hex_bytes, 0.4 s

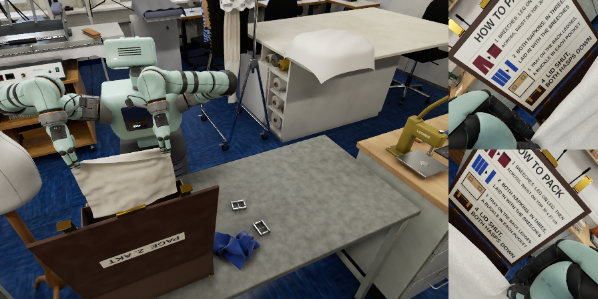R -416 496 598, -3 100 8, 39 9 -92, 0, tips 16 37 103, 19 46 106, 6 39 103. L -191 524 691, -2 100 8, -39 -8 92, 0, tips 12 -30 105, 18 -41 105, 4 -40 105. Base. Camera 935, -1 61 80, 100 2 0

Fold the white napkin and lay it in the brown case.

8157FD7FA800800800FFF8008008008008008008008008007EB8037FF800800800FFF8008008008008008008008008007F77E97FF
